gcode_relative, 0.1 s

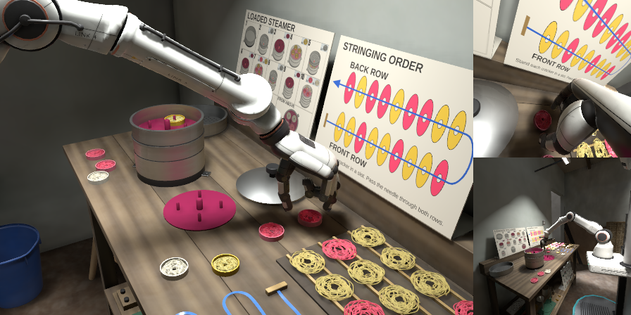R 790 -347 51, 0 0 -100, 74 -68 0, 43, tips 21 22 177, 21 111 178, 9 62 105, -14 57 94, -30 55 85. Base. Camera 97 -898 613, 59 67 -45, 75 -66 -1

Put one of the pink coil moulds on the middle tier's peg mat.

G91 G1 X2.8 Y-0.5 Z-5.9 A-0.2 B0.2 C0.0 S43.1
